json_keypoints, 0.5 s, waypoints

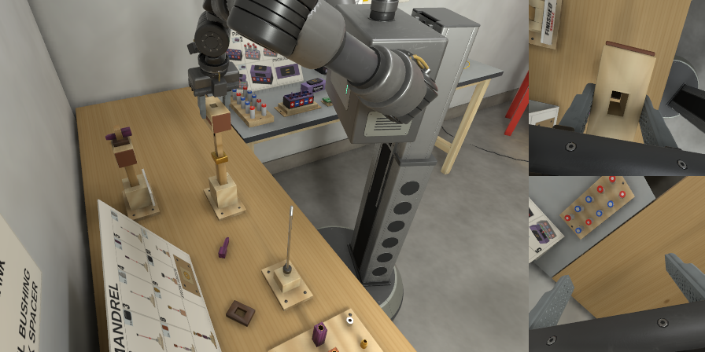R 473 -423 441, 0 0 -100, 0 100 0, 110. L 487 120 323, 10 -22 -97, -92 -39 0, 50. Base. Camera 398 895 724, -4 -78 -63, -100 5 0
{"right": {"points": [472.8, -422.7, 561.2, 472.7, -487.6, 441.1, 472.7, -357.6, 441.2]}, "left": {"points": [475.5, 146.4, 439.9, 455.1, 106.2, 323.3, 519.2, 133.7, 323.5]}, "base": [0.0, 0.0, 0.000]}

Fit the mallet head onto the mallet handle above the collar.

{"right": {"points": [471.8, -422.1, 561.8, 471.8, -487.0, 441.8, 471.8, -357.0, 441.8]}, "left": {"points": [474.6, 146.1, 392.7, 459.1, 108.0, 276.0, 513.7, 132.3, 276.2]}, "base": [0.1, 0.0, 0.000]}
